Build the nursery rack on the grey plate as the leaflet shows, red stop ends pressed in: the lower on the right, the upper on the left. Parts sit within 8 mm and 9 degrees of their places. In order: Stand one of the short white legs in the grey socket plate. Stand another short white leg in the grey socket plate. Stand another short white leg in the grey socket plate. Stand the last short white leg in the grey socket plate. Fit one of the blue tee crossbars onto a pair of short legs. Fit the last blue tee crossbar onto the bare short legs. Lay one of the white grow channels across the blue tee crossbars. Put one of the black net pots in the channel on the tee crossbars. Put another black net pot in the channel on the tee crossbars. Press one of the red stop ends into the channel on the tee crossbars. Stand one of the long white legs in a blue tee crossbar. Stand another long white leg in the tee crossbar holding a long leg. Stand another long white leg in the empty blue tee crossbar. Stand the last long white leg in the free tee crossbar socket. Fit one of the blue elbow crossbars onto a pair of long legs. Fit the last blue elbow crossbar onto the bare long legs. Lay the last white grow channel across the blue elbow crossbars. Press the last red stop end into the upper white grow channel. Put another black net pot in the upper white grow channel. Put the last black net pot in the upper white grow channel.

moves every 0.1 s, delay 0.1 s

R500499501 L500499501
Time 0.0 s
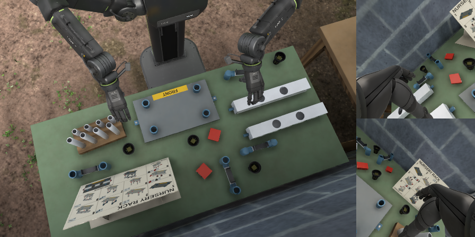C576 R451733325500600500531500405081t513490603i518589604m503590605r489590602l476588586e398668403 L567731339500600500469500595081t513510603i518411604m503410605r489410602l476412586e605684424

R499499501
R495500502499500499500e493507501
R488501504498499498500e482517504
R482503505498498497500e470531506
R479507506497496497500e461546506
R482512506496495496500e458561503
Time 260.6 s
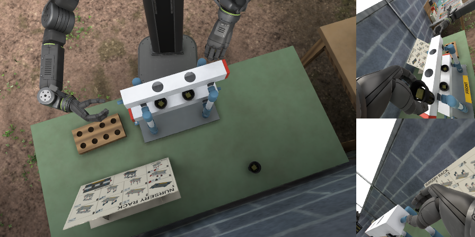C576 R436717321595500531531500405024t512521605i518558605m504557606r490558602l477560592e392706402 L528690359501600501544499590045t513491605i518434605m503433606r489440602l477438592e600636427

L457504465
L469508474
L481511484
L491510492
hold
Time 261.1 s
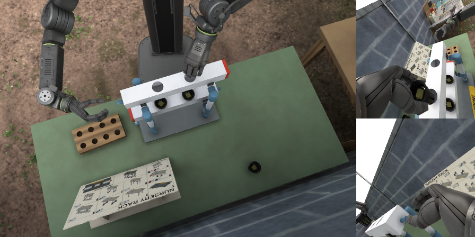C576 R435717321595500531531500405024t512521605i518558605m504557606r490558602l477560592e392706402 L513693347501600501545499589045t513491605i518434605m503433606r489440602l477438592e585630410

L500502499499500501500
hold
L501499501
hold
L501500501
L500503499501500500500
L500506499
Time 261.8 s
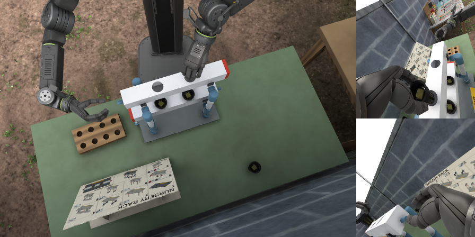C576 R436717321595500531531500405024t512521605i518558605m504557606r490558602l477560592e392706402 L513694347500600500545500589045t513491605i518434605m503433606r489440602l477438592e584630409

L500507499
L500508500
L500508501
L500510502
L500513502
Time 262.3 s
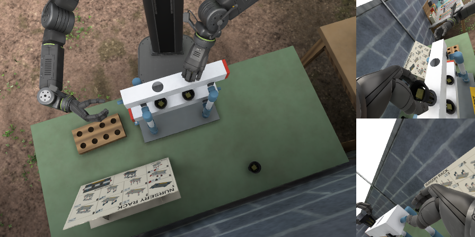C576 R436717321595500531531500405024t512521605i518558605m504557606r490558602l477560592e392706402 L513697346500600501545499589045t513491605i518434605m503433606r489440602l477438592e583631408

L501516501
L501518501
L501518501
L500518502e500512493
L500514502
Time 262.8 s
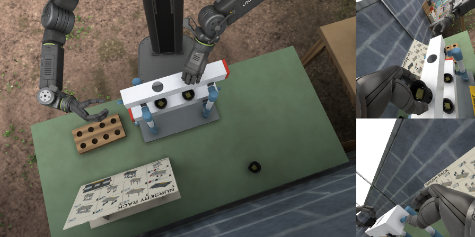C576 R436717321595500531531500405024t512521605i518558605m504557606r490558602l477560592e392706402 L513704346500600501545499589045t513491605i518434605m503433606r489440602l477438592e583634406

L500509502
hold
hold
hold
hold
L501499501t500495500i500503500m500502500
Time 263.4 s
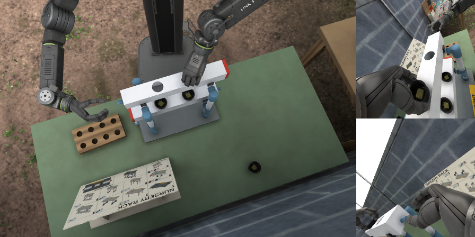C576 R436717321595500531531500405024t512521605i518558605m504557606r490558602l477560592e392706402 L512707346500600501545499589045t513491605i518434605m503433606r489440602l477438592e583636404

L501498501t499500500i500501500m500501500
Lt500501500i500499500m500499500r500499500l500499500
L500496501t500502500i500498500m500498500r500498500l500498500
L500491501t500502500i500497500m500497500r500497500l500497500
L502484502t500503500i500497500m500497500r500496500l500496500
L510481506500499500500t500507500i500492500m500491500r500487500l500488500
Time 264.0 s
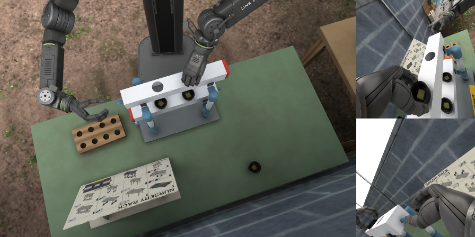C576 R436717321595500531531500405024t512521605i518558605m504557606r490558602l477560592e392706402 L512706346500600501545499589051t513494605i518431605m503431606r489438602l477436592e583636405

L520482512500497501500t500511500i500488500m500487500r500482500l500484498
L535487519500495500500t500508500m500489499r500484500
L547491525500494500500l500492497
L556494530500493500500r500496500
L560497532500492500500l499498499e543523553
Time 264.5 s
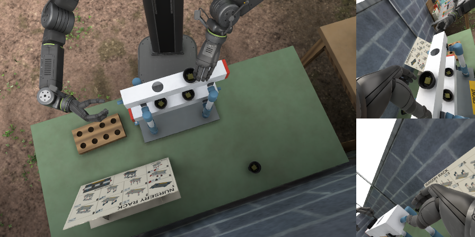C576 R436717321595500531531500405024t512521605i518558605m504557606r490558602l477560592e392706402 L524700352500600501540500591074t513504605i518419606m503418605r489419602l477419589e591634414

L562501533500492500500t500499500e541531557
L562505533500492500500e537541559
L561510533500492499500e531549559
L560515532501491499500
L560520529501491499500
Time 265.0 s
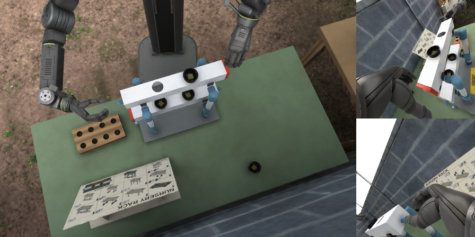C576 R436717321595500531531500405024t512521605i518558605m504557606r490558602l477560592e392706402 L550701365499600500529501596073t513503605i518419606m503417605r489417602l476418589e609648439

L561523525501491500500
L561527521501491499500
L560530518501491499500
L557532515500492499500e492541538
L552533512500492499500
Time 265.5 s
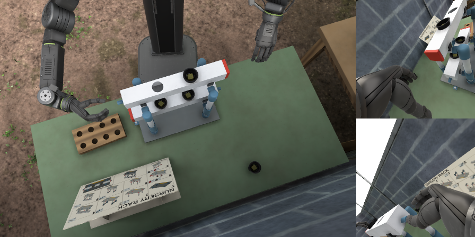C576 R436717321595500531531500405024t512521605i518558605m504557606r490558602l477560592e392706402 L575712373499600500517500599073t513503605i518419606m503417605r489417602l476418589e613674462

L540530510500493499500
L527526507500494499500
L514517504
hold
hold
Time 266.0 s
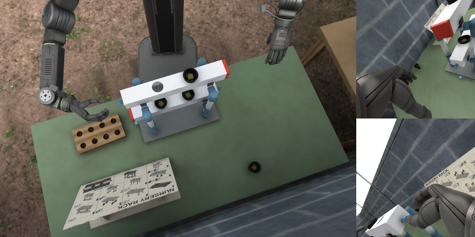C576 R436717321595500531531500405024t512521605i518558605m504557606r490558602l477560592e392706402 L589722376499600500509500600073t513503605i518419606m503417605r489417602l476418589e610684472

hold
hold
B503502498
B511508491
B522516481
B533524472
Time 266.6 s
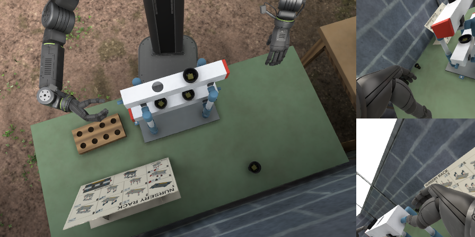C576 R435717321595500530530500405024t512521605i518558605m504557606r490558602l477560592e393706401 L589722374500600499510501600073t513503605i518419606m503417605r489417602l476418589e611684469

L504503496 B542530466
B548533461
B550535459
B549534459
B546532462
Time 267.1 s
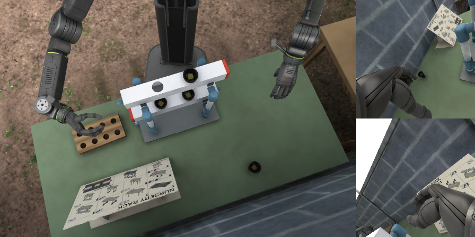C576 R433717304598501518518500402024t512521605i518558605m504557606r490558602l477560592e400706391 L592723338499600500522500597073t513503605i518419606m503417605r489417602l476418589e625684430

B539527467
B530521475
B518513484
B507505494
hold
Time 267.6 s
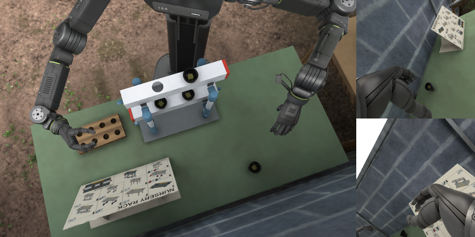C576 R428718292600501507507500400024t512521605i518558605m504557606r490558602l477560592e404706383 L590723308499600500533500594073t513503605i518419606m503417605r489417602l476418589e633684398

R499498505
hold
hold
hold
hold
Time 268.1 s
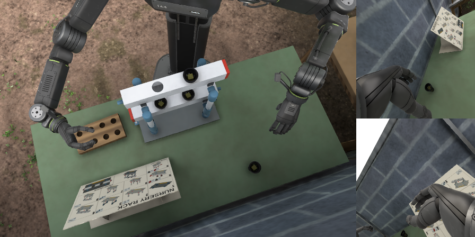C576 R427717293600500507507500400024t512521605i518558605m504557606r490558602l477560592e405706382 L589723309500600500533500594073t513503605i518419606m503417605r489417602l476418589e633684397

hold
hold
hold
hold
hold
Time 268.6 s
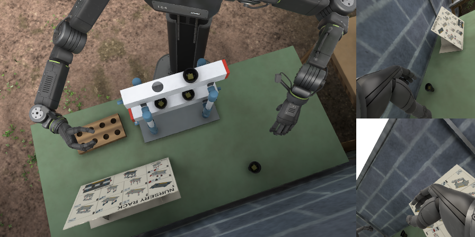C576 R427717293600500507507500400024t512521605i518558605m504557606r490558602l477560592e405706382 L589723309500600500533500594073t513503605i518419606m503417605r489417602l476418589e633684397

hold
L504498499498501503500
L509498495496502506500
L517505489493503511500
L523515483491504514500
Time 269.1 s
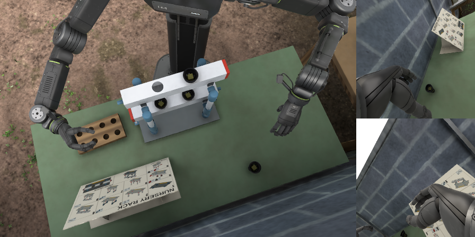C576 R427717293600500507507500400024t512521605i518558605m504557606r490558602l477560592e405706382 L590723308497600498534503594073t513503605i518419606m503417605r489417602l476418589e633685398

L525530477490505517500
L522543472489504517500
L516553470490502515500
L509559469492500511500
L503562470496498506500
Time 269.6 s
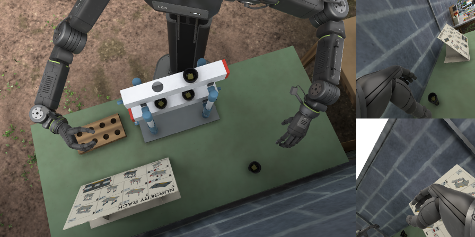C576 R427717293600501507507500400024t512521605i518558605m504557606r490558602l477560592e405706382 L598735298474596487537523590073t513503605i518418606m503417605r489417602l476418589e630692397

L497563470499497502500
L493563469503496497500
L489561468505494492500
L484558467508492488500
L479552467510491484500
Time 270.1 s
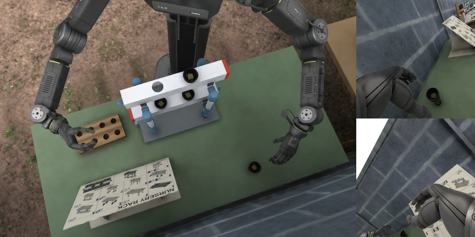C576 R427717293600501507507500400024t512521605i518558605m504557606r490558602l477560592e405706382 L598762284472595485532524592073t513503605i518418606m503417605r489417602l476418589e620707383

L473541469510491483500
L471530473510491483500
L475522480508493486500
L483517487505494489500
L491511494503497493500
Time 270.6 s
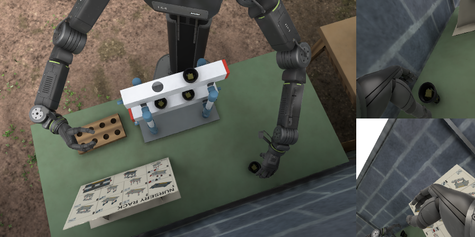C576 R427717293600500507507500400024t512521605i518558605m504557606r490558602l477560592e405706383 L589780273493600497524504597073t513503605i518418606m503417605r489417602l476418589e607714367

hold
hold
hold
hold
L500505501
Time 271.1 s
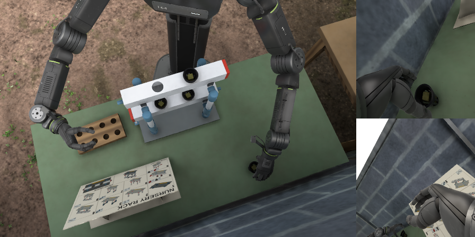C576 R427717293600500507507500400024t512521605i518558605m504557606r490558602l477560592e405706383 L587783271500600500521500598073t513503605i518418606m503417605r489417602l476418589e603715364

L500510502500499500500
L500516502
L500517502
L500513501
hold
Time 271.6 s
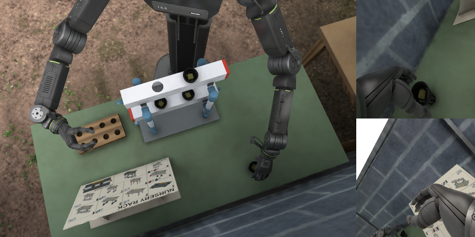C576 R427717293600500507507500400024t512521605i518558605m504557606r490558602l477560592e405706383 L587788271500600500520500598073t513503605i518418606m503417605r489417602l476418589e600716363

hold
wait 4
L499499502
hold
hold
hold
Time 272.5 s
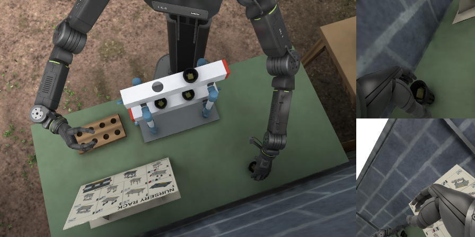C576 R427717293600500507507500400024t512521605i518558605m504557606r490558602l477560592e405706383 L587789271500600500521500598073t513503605i518418606m503417605r489417602l476418589e599717362

L500500501t500498500i500502500m500503500r500503500l500499500
L500501501t500492500i500508500m500509500r500508500l500503502
Lt500489500i500511500m500512500r500512500l501507503
Lt500489500i500511500m500512500r500512500l501509503
Lt500490500i500510500m500511500r500511500l500510502
L499497501t500498500i500501500m500501500r500505500l500509501
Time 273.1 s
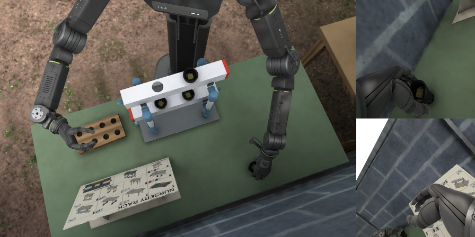C576 R427717293600500507507500400024t512521605i518558605m504557606r490558602l477560592e405706383 L587790271500600500520500598052t513493605i518429606m503429605r489429602l477423591e599717362

L499488502500501500500t500494500i500502500m500501500r500503500l500507500
L497477502500503500500t500492499i500502499
L491462503500506500500t500491499i499504499m500503499r500502500
L484450504500510500500t500492499i499506499m500504499r500503500l500502500
L475442505500513500500t500492499i500507500m500505499r500503500l499503500
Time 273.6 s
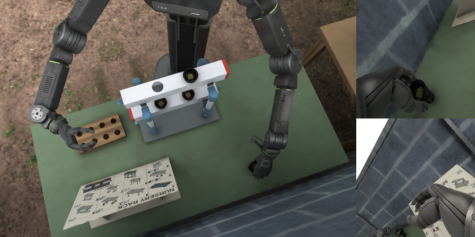C576 R427717293600500507507500400024t512521605i518558605m504557606r490558602l477560592e405706383 L586784271500600500523500597046t513489605i518431605m503431605r489435602l477434592e602715364

L468439506501515500500
L464439507501516500500
L462439508501516500500
L461440510501516500500
L459441513501516500500
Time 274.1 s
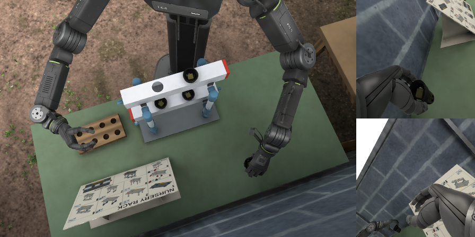C576 R427717293600500507507500400024t512521605i518558605m504557606r490558602l477560592e405706383 L573759273501600500542499591046t513490604i518432605m503432605r489438602l476437592e609708364

L457444517501516501500
L455446521501516501500
L453450525501516501500
L452454528501516500500e496488485
L450457532500517501500e497484484
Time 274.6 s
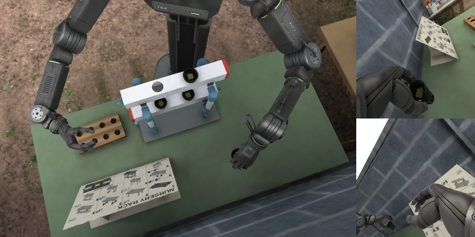C576 R427717293600500507507500400024t512521605i518558605m504557606r490558602l477560592e405706383 L555737280501600501562499579046t513490604i518432605m503432605r489438602l476437592e610703359

L450459534500517501500e499478482
L450461536501517501500e498473479
L450462537501516501500e495470476
L450463537501516501500e491468474
L449463537500516501500e488467473
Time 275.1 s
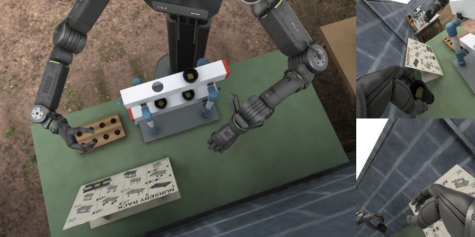C576 R427717293600500507507500400024t512521605i518558605m504557606r490558602l477560592e405706383 L535720294501600501578499562046t513490604i518432605m503432605r489438602l476437592e610694352

L449463538500517501500e484466472
L450463538500517501500t501490500e478466471
L450463538500517501500e476467472
L450464539500517501500e471464472
L450465541500517501500e467465473
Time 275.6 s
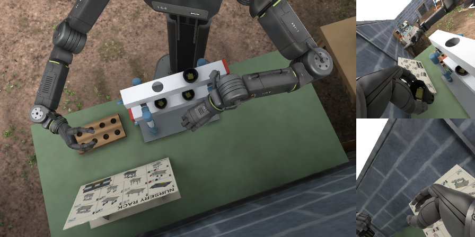C576 R427717293600500507507500400024t512521605i518558605m504557606r490558602l477560592e405706383 L514705309501600501591499542046t513490605i518432605m503432605r489438602l476437592e603680341

L451466543500517501500e464465475
L452469545500517501500e461467477
L454473546500516501500
L460482543500515500500
L467492537500512500500
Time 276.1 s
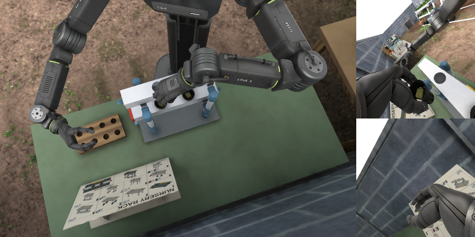C576 R427717293600500507507500400024t512521605i518558605m504557606r490558602l477560592e404706383 L493692326500600500598500519045t513490605i518432605m503432605r489438602l476437592e589666331

L477504527500509501500
L487512517500506501500
L495511509500504501500
hold
hold
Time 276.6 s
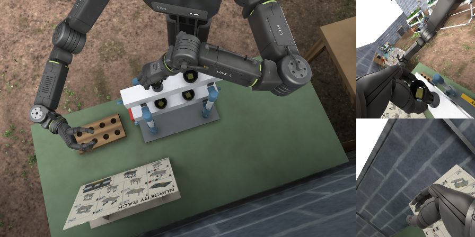C576 R427717293600500507507500400024t512521605i518558605m504557606r490558602l477560592e404706383 L483693337500600500600500506045t513490605i518432605m503432605r489438602l476437592e579666327

L501500501
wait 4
L502500501
L503500501
hold
hold
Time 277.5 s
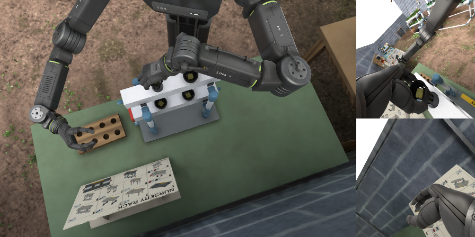C576 R427717293600500507507500400024t512521605i518558605m504557606r490558602l477560592e404706383 L484694337500600500600500506045t513490605i518432605m503432605r489438602l476437592e579667328

hold
hold
L501502501
L502504502499500499500
L502507502
L502508502
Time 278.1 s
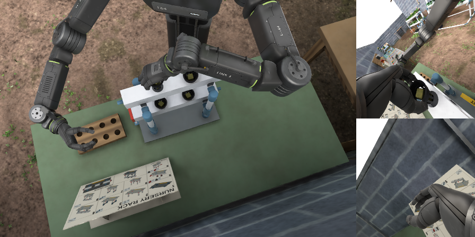C576 R427717293600500507507500400024t512521605i518558605m504557606r490558602l477560592e404706383 L484694337500600499600500505045t513490605i518432605m503432605r489438602l476437592e579667328

L501509502
L501510501
L501512501
L501515501
L501517501
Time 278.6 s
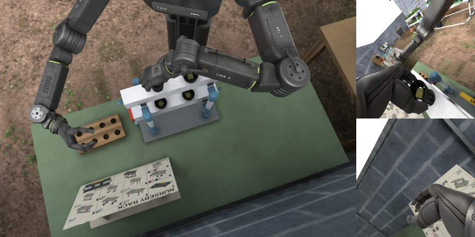C576 R427717293600500507507500400024t512521605i518558605m504557606r490558602l477560592e404706383 L484699337501600499600499505045t513490605i518432605m503432605r489438602l476437592e579669328

L502518501
L502518501
L502517502
L501512502
hold
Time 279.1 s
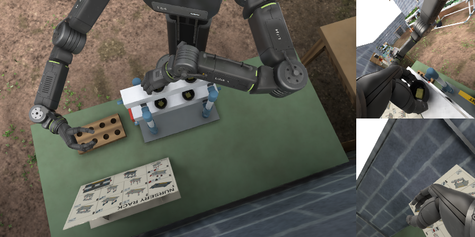C576 R427717293600500507507500400024t512521605i518558605m504557606r490558602l477560592e404706383 L484707337501600499600499505045t513490605i518432605m503432605r489438602l476437592e580674328

Lt501491499i499505500m501503500
hold
hold
Lt500496500i500503500m500502500
L501498501t499500500i501500500m499500500
